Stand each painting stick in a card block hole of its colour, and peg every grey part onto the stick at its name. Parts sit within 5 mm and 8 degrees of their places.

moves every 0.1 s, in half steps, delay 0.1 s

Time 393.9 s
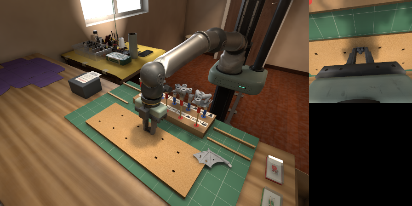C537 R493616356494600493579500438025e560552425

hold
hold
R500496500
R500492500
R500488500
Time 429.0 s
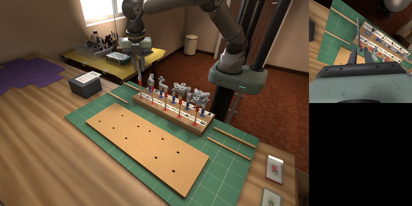C537 R482579410503600503600497496021e557518455

hold
hold
R500500500498500500497
hold
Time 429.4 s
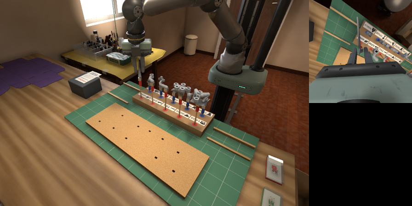C537 R482580410503600503600497496021e557518455

R500498500500500500497
hold
R500500500500500500497
hold
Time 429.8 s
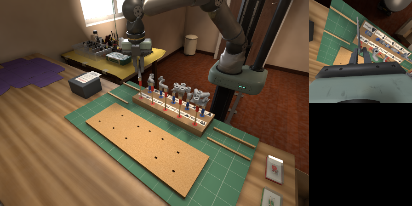C537 R482580410503600503600497496015e557517455

R500500500500500500497
hold
R500500500500500500497
hold
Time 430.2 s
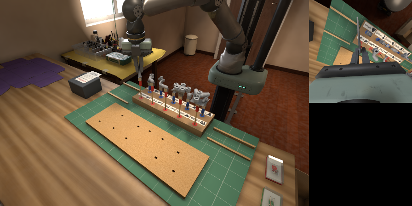C537 R482580410503600503600497496009e557517455

hold
hold
R500500500500492502500
R498500500500484502500
R498500499502474501500
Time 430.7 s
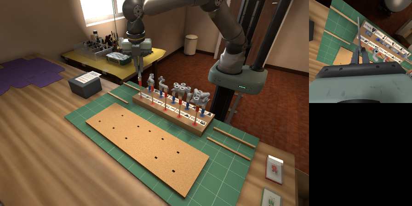C537 R482580410502600503600498499008e557517455

R498500499502466501500
R497500497500462502500
R496500499500462502500e503500497
R496500499500464502500
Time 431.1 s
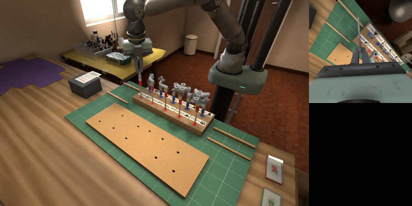C537 R481580409500600504597499522008e557517455

R497500497500464502500
R497500497500462502500
R497500497500462502500
R497500497500464500500
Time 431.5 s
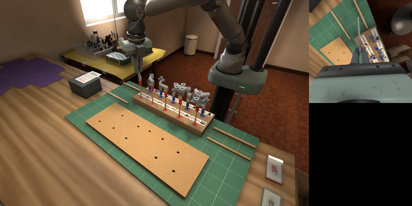C537 R480580409498600505587500549008e557517455

R498500499500464500500
R499500496500462502500
R499500496500462502500
R497500495500464502500
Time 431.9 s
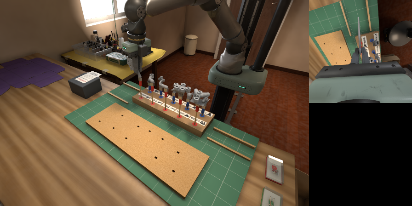C537 R480580408496600504570500572008e557517457

R497500497500466500500
R500500498498472500500
R498500499498482500500
R500500498500492500500
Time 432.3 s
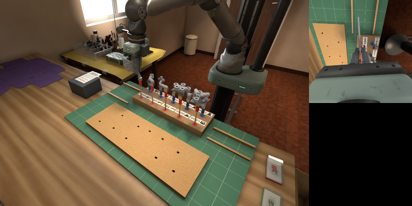C537 R479580407494600502549501587008e557516458

hold
R500500498502500500500
hold
R497502497503500497500
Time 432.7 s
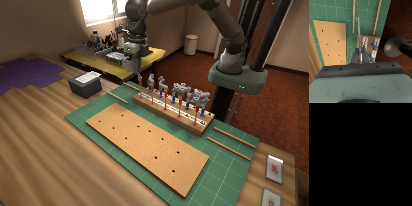C537 R479580407494600503546500589008e556517458

hold
hold
R500500500
hold
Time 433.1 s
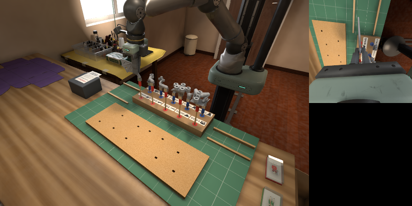C537 R479580407495600504546499589008e555519456

hold
R500500500500500500510
hold
hold
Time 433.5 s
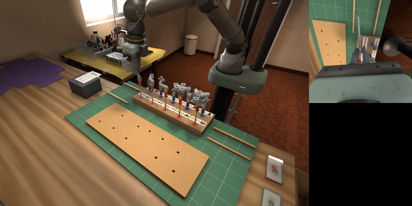C537 R479580406496600504546498589018e555519456

hold
hold
R500492500
R502480500
R501464498
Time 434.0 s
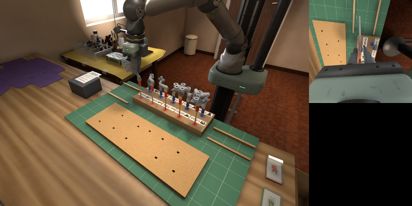C537 R479579406495600504546498589018e555519456

R501452498
R501460498
R502472500
R502486500
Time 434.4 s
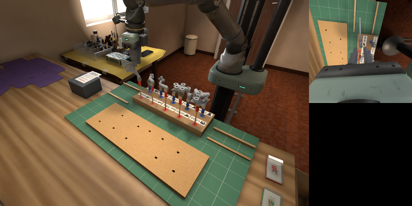C537 R479570406495600504546499589018e555519456

hold
hold
hold
R500504502500502506509
R503506503499502513500
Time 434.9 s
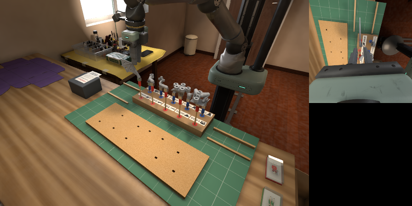C537 R479569406495600504546499589018e556519456

R510506506495504522500
R511512510493504529500
R515512511489502532500
R515512509486502533500
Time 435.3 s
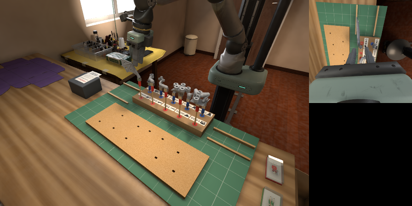C537 R481571407480598501548508588027e565508460

R515510509484500533500
R514512507481498532500
R516512504479498530500
R516510506476498529500
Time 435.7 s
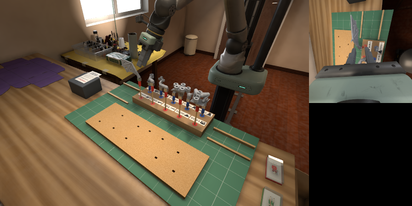C537 R484574409457590490543530585027e579496467

R516508506473496525500
R516510504471494524500
R517510504470492522500
R519508503469492518500
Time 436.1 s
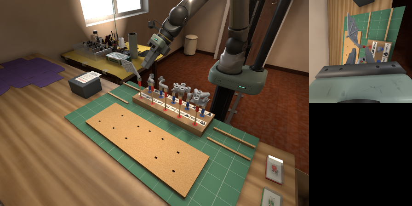C537 R487576410440575472532554578027e588490473

R517508504467492517500
R516508504467492515500
R517508504466492511500
R519508503465490509500
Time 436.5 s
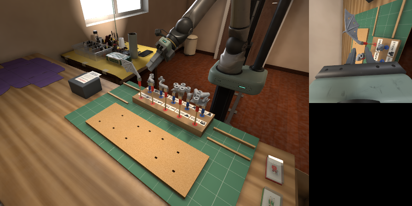C537 R492578411434558452519575563027e591489477

R521508503464488505500
R521506503465488501500
R519506503464486497500
R518508499466486496500
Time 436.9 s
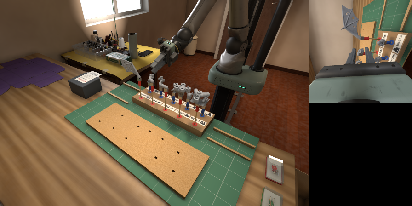C537 R496579412436540434512590542027e587489481

R511508495474488494500
R504506491483490496500
R497506488489494499500
R495504489496498499500
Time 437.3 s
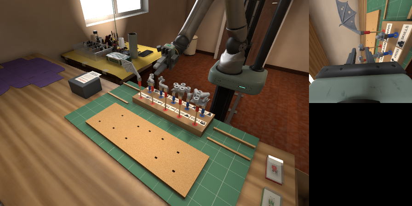C537 R499581411444527422512596525027e580492482

R496502493
hold
hold
hold
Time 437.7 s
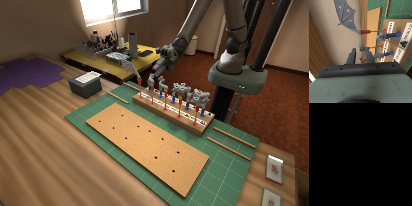C537 R498582410445526421512597523027e578493481

R495502495500498500500
R488504486
R484508479500498500500
R483508473498496500500
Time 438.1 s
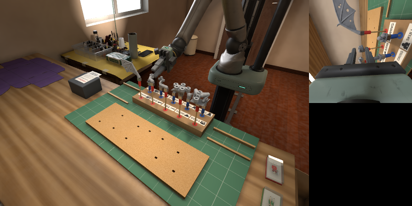C537 R496582408446526420512597523027e576494481

R481508472
R483510473
R489506480
R491504488
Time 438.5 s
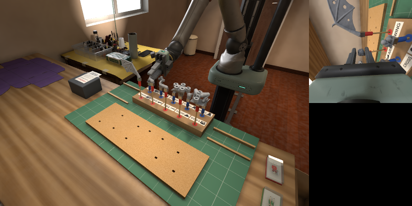C537 R493584402447525419511597522027e571497478

hold
R500500498
hold
R500500500500500500497
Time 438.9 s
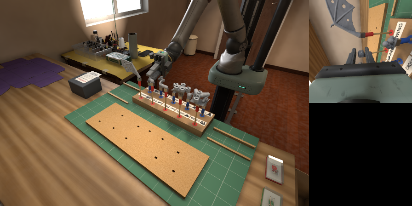C537 R492584401447525419511597522027e570498477

hold
R500500500500500500497
hold
R500500500500500500497
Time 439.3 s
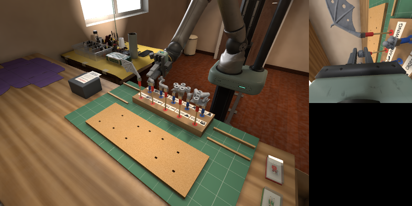C537 R492584401447525419511597522021e570498477

hold
R500500500500500500497
hold
R500502500
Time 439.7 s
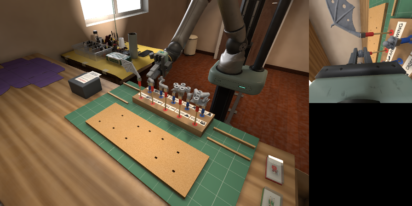C537 R492584401447525419511597522017e570498477

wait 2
R500502498502502500500
R499502496504504499500
R499502494505506497500
R497502495505506497500
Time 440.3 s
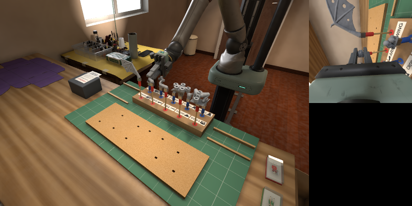C537 R492584400445526420512596523017e571498477

R497500495503506497500
hold
hold
hold
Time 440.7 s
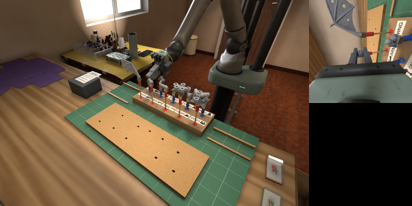C537 R491584400443528423515596524017e572497476

hold
R502502501498500500500
R502502501499500502500
R500502502499500502500
hold
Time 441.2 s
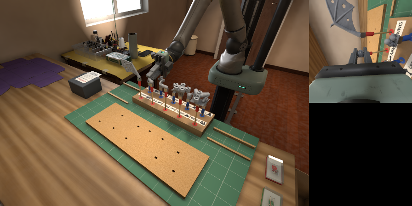C537 R491584400443527422514596523017e572497476

R500502502
hold
hold
R500502498500500500510
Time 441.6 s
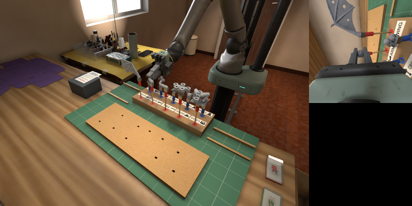C537 R492584400443526422514596523017e572497476

hold
hold
R500498500
R500498502
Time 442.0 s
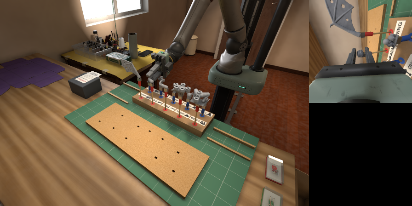C537 R492585400443526422514596522027e572498475

R504498507
R510494516
R521490528
R528488538
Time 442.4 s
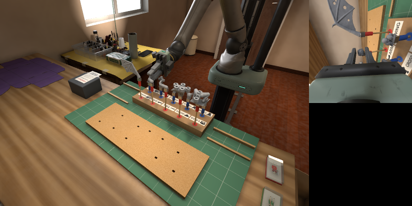C537 R493584403443526422514596523027e573497476

R523488533
R516492523
R509498510
hold
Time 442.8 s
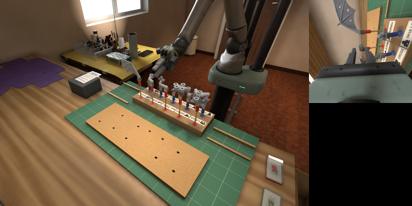C537 R498582409443526422514596523027e578493480

hold
hold
R500496498506502500500
R499492494513502501500
R501488487521504501500
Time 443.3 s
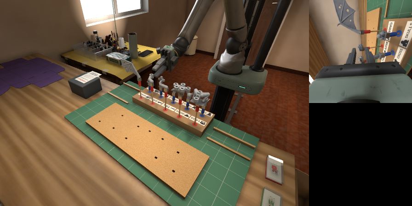C537 R498581409442528423514596524027e579493480

R500486485527506501500
R502482483532506502500
R500482484535506499500
R502486483536506497500
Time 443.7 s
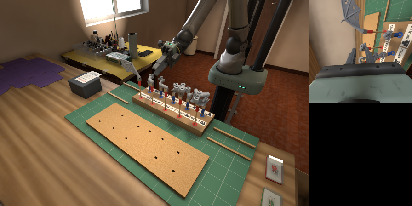C537 R498578406440541432514590542027e587490479

R504486483536506495500
R503488481535504491500
R504490483534504489500
R502492485534506487500
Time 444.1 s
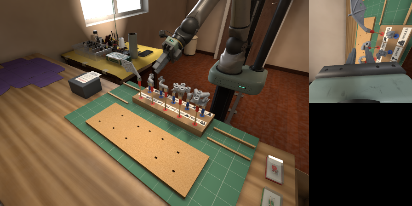C537 R499575401440560447519575564027e593488478

R506494482531504484500
R504494483531504482500e479510481
R506496484530502480500
R510498481527498477500
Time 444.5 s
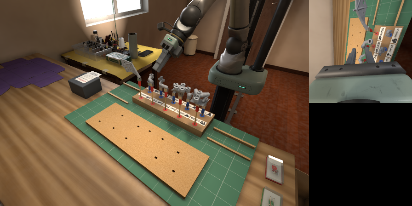C537 R499573398446577466529555579027e589490475

R507500486524498473500
R508500483522496472500
R510500483519494470500
R509502485517494469500
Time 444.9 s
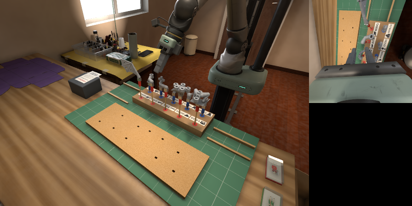C537 R501573394463591481536532588027e581494470

R511504485515492469500
R510504483513490468500
R510502483511488468500
R511504485509486469500
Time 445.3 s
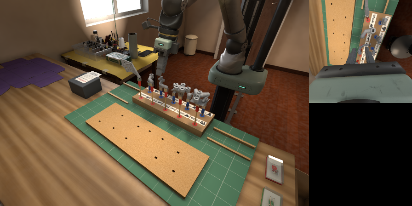C537 R504573390487599491535513593027e570503464

R511504485506486467500
R509506485504486468500
R511510485503486470500
R511514487502488475500
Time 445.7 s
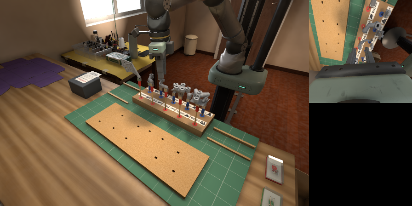C537 R506574387512599496527501596027e559514457

R510518491501490481500
R507518496
R504514499500498498500
R502508500
